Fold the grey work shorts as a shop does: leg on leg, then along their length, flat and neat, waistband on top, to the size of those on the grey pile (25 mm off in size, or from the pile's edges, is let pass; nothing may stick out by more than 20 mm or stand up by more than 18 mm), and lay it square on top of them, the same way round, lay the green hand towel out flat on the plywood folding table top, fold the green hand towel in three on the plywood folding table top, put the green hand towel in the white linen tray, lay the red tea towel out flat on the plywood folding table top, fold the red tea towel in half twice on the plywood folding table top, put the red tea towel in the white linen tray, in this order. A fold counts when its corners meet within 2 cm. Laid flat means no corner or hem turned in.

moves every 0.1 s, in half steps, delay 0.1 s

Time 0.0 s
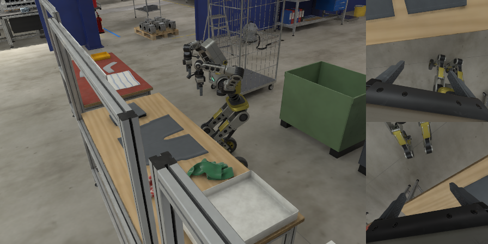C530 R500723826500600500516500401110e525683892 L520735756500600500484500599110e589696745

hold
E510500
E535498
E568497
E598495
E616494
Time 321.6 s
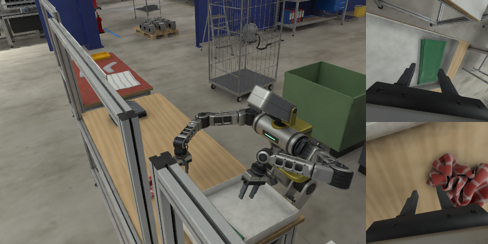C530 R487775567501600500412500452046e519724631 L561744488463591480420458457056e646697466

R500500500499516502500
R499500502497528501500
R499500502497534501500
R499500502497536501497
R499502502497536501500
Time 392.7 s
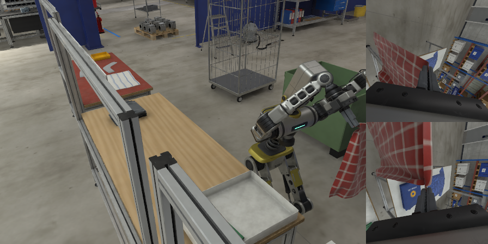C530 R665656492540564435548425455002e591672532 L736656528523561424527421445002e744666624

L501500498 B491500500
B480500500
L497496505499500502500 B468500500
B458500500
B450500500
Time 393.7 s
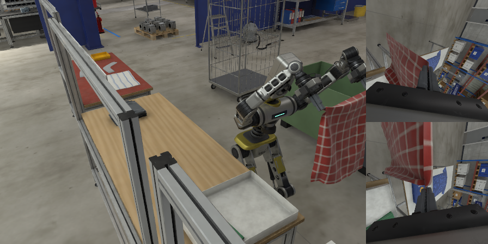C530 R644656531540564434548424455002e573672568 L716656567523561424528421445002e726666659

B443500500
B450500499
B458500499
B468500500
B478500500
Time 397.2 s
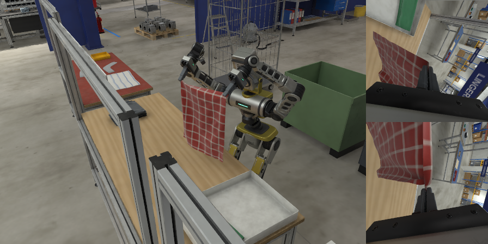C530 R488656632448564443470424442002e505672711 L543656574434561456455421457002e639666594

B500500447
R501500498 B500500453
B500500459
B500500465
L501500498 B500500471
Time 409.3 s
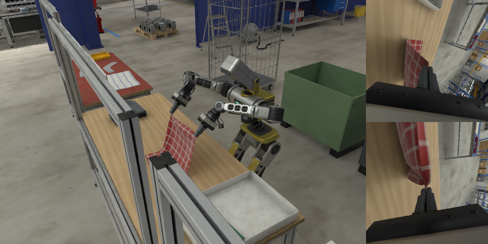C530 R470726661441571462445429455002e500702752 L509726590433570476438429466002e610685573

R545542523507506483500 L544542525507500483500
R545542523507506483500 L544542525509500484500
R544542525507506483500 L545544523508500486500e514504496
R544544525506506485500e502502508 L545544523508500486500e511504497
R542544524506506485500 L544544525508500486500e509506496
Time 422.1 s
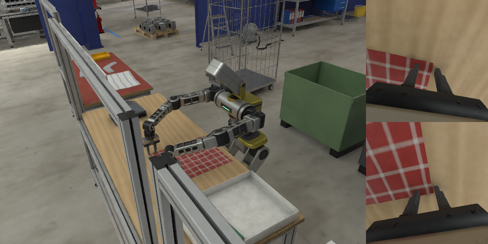C530 R433791642500600500412500452037e473727702 L471791570500600500412499453039e542720576

R500512500 L502512501501500498500
R499510502 L501512498
R500510500 L500510500
R500510500 L500510500
R500512500 L500512500
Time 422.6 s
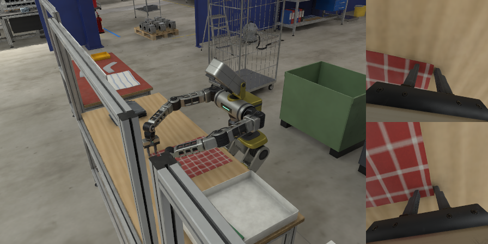C530 R434794642500600500412500453037e473728701 L472794570500600500412500453039e541722576

R500502500 L500502500
hold
hold
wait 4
R500504500 L500504500
hold
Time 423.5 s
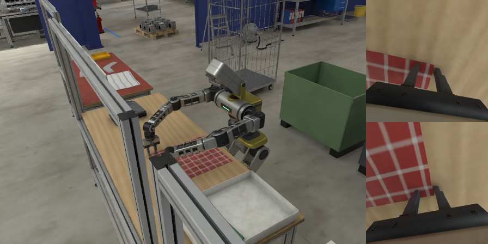C530 R434794642500600500412500453037e474728701 L472794570500600500412500453039e541722576

R500506500 L502506501
R500508500498500499495 L502506501500500500495
R502508501 L502508501
R503508502499500502493 L503508502500500500492
R503508502 L503508502
R503508502500500500497 L503508502500500500492
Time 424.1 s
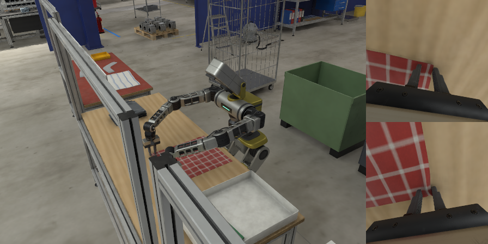C530 R434794642500600499412499453025e473729702 L472794571500600500412500453029e542722576

R505508503 L505508503
R503508502500500500495 L506508501500500500497
R505508503 L506508501
R503508502500500500495 L505508503500500500494
R505508503 L505508503
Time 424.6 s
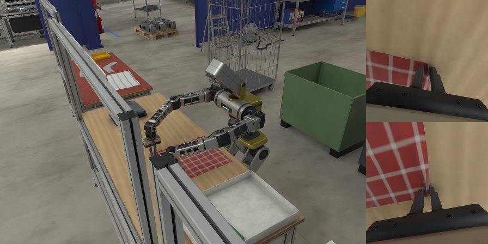C530 R435794643499600499412499453016e473728704 L473794571500600500412500452018e543721574

R503508502501500498497 L505510503500500500497
R505510503
R505508503500500500495 L506508501501500498495
R507508504 L510508503501500498495
R507508504 L510508503
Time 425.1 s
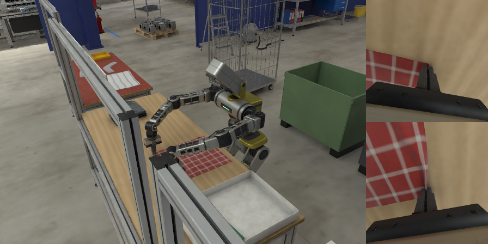C530 R436794643500600499412499453002e473728705 L475794572500600500412500452003e544720573

hold
R503508504 L503508502
hold
hold
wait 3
R503488502503498499500 L503488502
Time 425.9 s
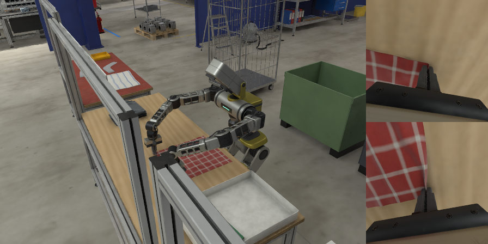C530 R437794644500600499412499453002e472728707 L475794573500600500412500452003e545720572

R505468503 L505468503
R503452502 L506452501
R507452504 L508452502497500501500
R510454506 L510454506497500501500
R517456507499500502500 L514456508498500503500
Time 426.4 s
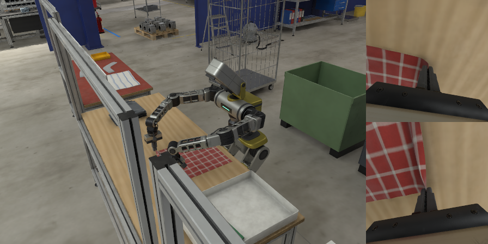C530 R438785645500600500412500452002e472724708 L477785573500600500412500452003e547715570

R520458509498500503500 L519458511
R521462512498500503500 L523460513499500502500
R523462513498500503500 L524462514498500503500
R526464515 L524464514
R528466516499500502500 L526466515499500502500
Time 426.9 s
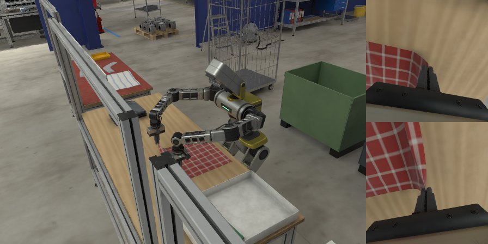C530 R444774648497600499412496452002e471718716 L482773576497600498412496452003e554706566

R528468516498500503500 L530468517498500503500
R531470515498500503500 L531470518498500503500
R534472517499500502500 L531472518498500503500
R535476520499500502500 L533476519e531476490
R535476520498500503500 L536478518499500502500e530476492
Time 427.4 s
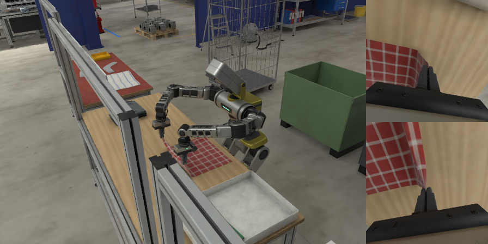C530 R452765652494600497412493453002e472714724 L490765581493600496412492453003e562700562

R535478520 L538480519499500502500
R533482519499500502500 L533482519499500502500
R521490512 L521488512
hold
hold
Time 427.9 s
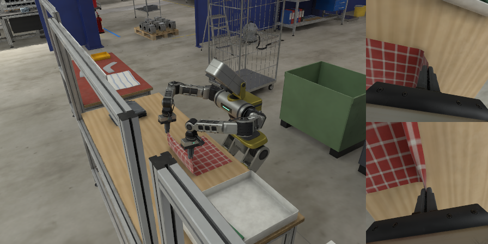C530 R461759657491600496412490453002e473712731 L499759585491599495413490453003e570696560

hold
hold
B495500500
B482500500
B466500500
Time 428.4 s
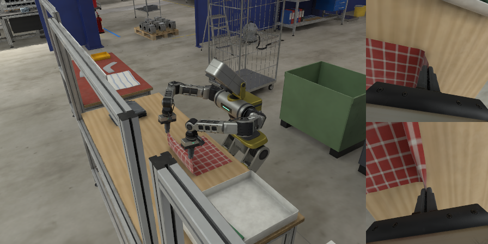C530 R461760657492600496412491453002e473712731 L500760586492600495412490453003e570696560

B455500500
B453500500
R500500500 B458500500
B470500500
B487500500
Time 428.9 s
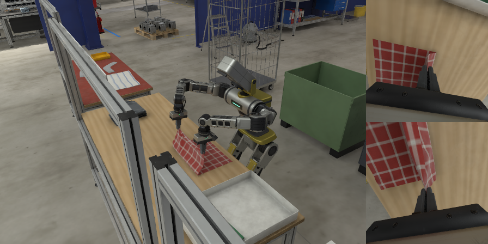C530 R481759668491600496412490453002e492712742 L519759597492600495412490453003e589696571

hold
hold
hold
hold
hold
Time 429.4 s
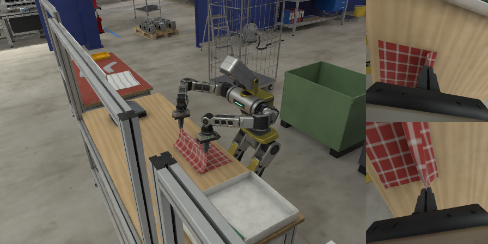C530 R483760669492600496412491453002e495712743 L522760598492600495412490453003e592696572

hold
hold
hold
hold
hold
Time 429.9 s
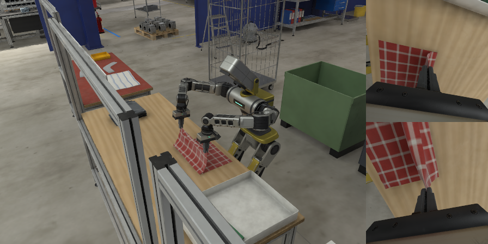C530 R484760670492600496412491453002e495712743 L522760598492600495412490453003e592696572

hold
R516504509 L516504509
R532508516 L532508516
R538510519 L538510519
R539512517 L536512518
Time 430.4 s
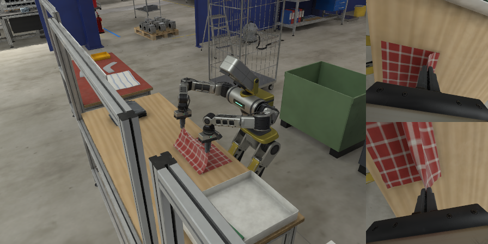C530 R487760671491600496412490453002e495712745 L525760600492600495412490453003e594696571

R536516518500500500500 L534514517
R536516518 L536516518
R536516518 L536518518
R534518517 L534518517502500501500
R532520516 L532520516
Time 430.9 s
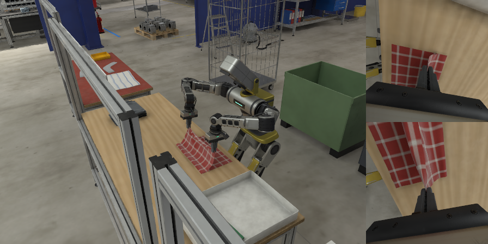C530 R497764676491599495412490453002e496714751 L535764605491599495412490453003e599697569

R532522516 L532522516e514500496
R532524516 L532524516
R531526515 L531526515
R529528514 L527528513
R527530513501500498500 L527530513501500498500
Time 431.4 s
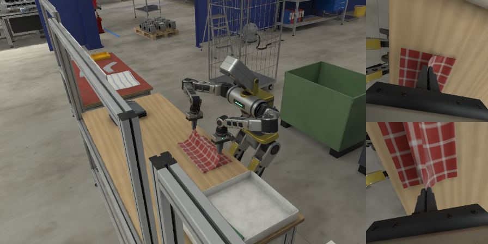C530 R505770680491599495412490453002e497717754 L543770609491599495413490453003e603698567

R527532513 L527532513
R525532512e501510507 L524532514
R525532512e501508503 L523532513501500498500
R524534511501500498500e500512500 L524536511
R519538511 L520538509501500498500
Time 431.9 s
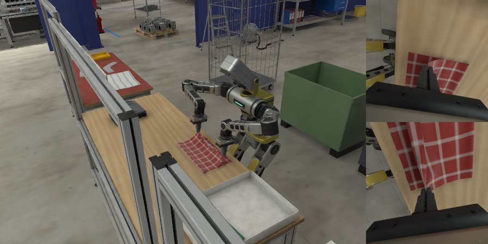C530 R514780684492600496412491453002e497720755 L551780613492600496412491453003e603701566

R517538510499500497500 L518538508501500498500
R517538507 L514538508501500498500
R510536506501500498500 L510536506
R505522503 L505522503
R502508501
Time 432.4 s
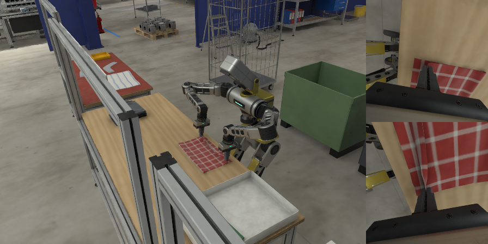C530 R518790686494600496412493453002e498726756 L556790615494600497412493452003e601707565

hold
L500500500
hold
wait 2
R498498499
hold
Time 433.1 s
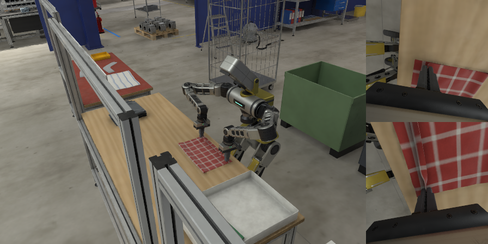C530 R518791686494600497412493453002e498726756 L556791615494600497412493453003e601707565

hold
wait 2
R502500501500500500523 L502500501500500500523
R503500502500500500540 L506500501500500500540
R506498506501500498539 L508498502501500498539
R508494507502500497500 L508494502502500497500
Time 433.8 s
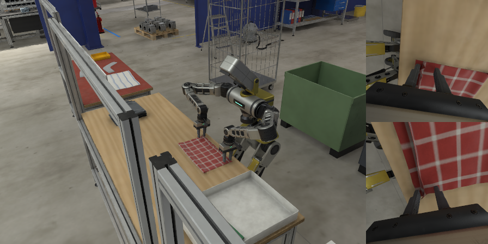C530 R519791687494600497412493453044e498726756 L557791615494600497412493453044e601707565

hold
R502496501 L502496501
R503488502501500498500 L503488502501500498500
R503476504502500497500 L506476501502500497500
R503472504503500495500 L504472500503500495500e508480502
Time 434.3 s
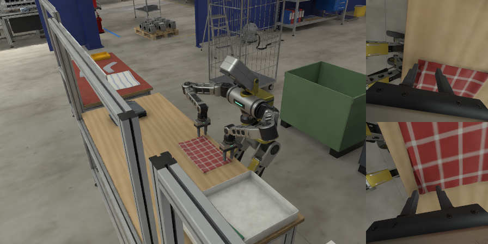C530 R520788688496600498412496453044e498725756 L558788616496600498412496452044e602706565

R505472503 L504472500
R505472503502500497500 L503472502502500497500
R503472502502500497500 L505474503502500497500
R501484503 L502482501
hold
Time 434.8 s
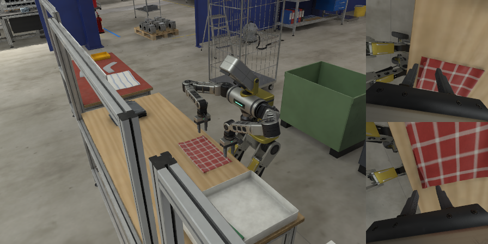C530 R521780689500600500412500453044e498722757 L559781616499600500412499452044e605702565

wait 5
L498502499
hold
L500500500
hold
R500500500500502500497 L500500500500500500497
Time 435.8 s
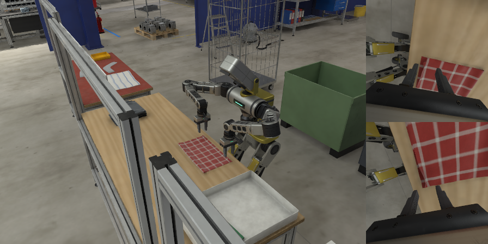C530 R521780689500600500412500453044e498721757 L559781616500600500412500452044e605702565

R501500498500516500500 L499500502500500500497
R501500498500530500497 L497500505
R501500498500536500500 L498502508
R501500498500538500497e499494497 L498504508500500500497
R503502499500536500500 L497504505
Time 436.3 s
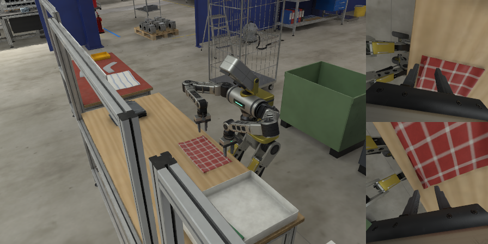C530 R521780688500600500404500474035e498722757 L559781617500600500412500452038e604702566

R503502499500536500496 L497504505
R501502498500536500500 L497504505
R501502498500536500497 L497504505500500500496
R501502498500536500500 L498506503
R503502499500538500497 L498506503
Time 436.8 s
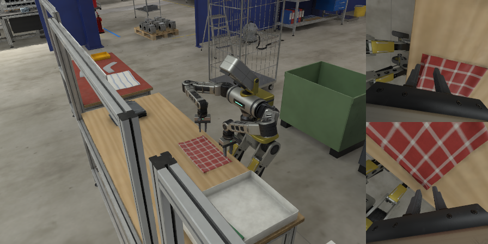C530 R522781688500600500400500509028e498722756 L558782619500600500412500452034e601702566

R503502499500538500500 L500508504
R502502501500536500497 L500508504500500500496
R500502500500536500500 L498508503
R501504498500536500497 L498508503
R501504498500536500500e497496496 L499508502
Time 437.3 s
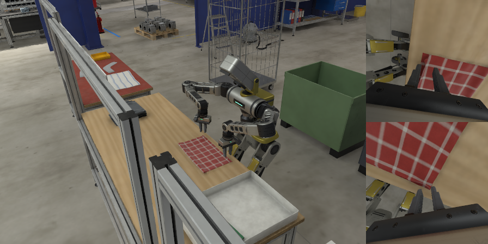C530 R522782688500600500410500543019e498723756 L558784620500600500412500452030e599703567

R500504500500536500497 L499508502499500497496
R502504501500536500500 L499508502
R502506501500538500500 L499510502500500500500
R503510499500536500500 L500514500
R501514498500536500500 L502516501
